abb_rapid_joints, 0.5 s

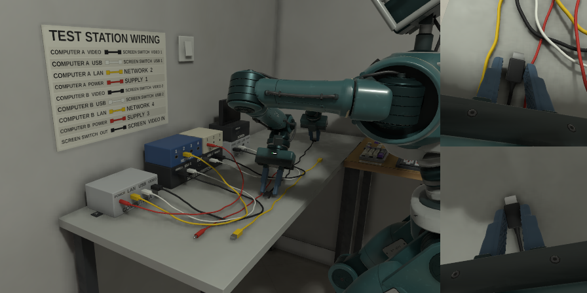R joints 101 72 -123 99 -119 80 -61, 429 -518 32, 5 -50 -87, -99 -10 0, 19. L joints 93 17 -116 107 -91 96 7, 357 134 21, -7 51 -86, 99 13 0, 28. Torso joints 324. Base. Camera -21 1003 420, 52 -81 -27, -84 -54 1
T_ROB_R: MoveAbsJ [100.6,71.9,-122.8,99.0,-118.6,79.9,-61.4], vmax, fine, tool0;
T_ROB_R: g_MoveTo 18.7;
T_ROB_L: MoveAbsJ [92.8,16.8,-115.5,106.5,-90.6,96.1,6.7], vmax, fine, tool0;
T_ROB_L: g_MoveTo 28.1;
Set_torso [324.4];
Set_base [0.0,0.0,0.0];

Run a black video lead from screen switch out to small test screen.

T_ROB_R: g_MoveTo 0.1;
T_ROB_L: MoveAbsJ [92.0,16.5,-116.0,107.0,-91.3,95.5,7.8], vmax, fine, tool0;
Set_base [-0.1,0.1,0.0];
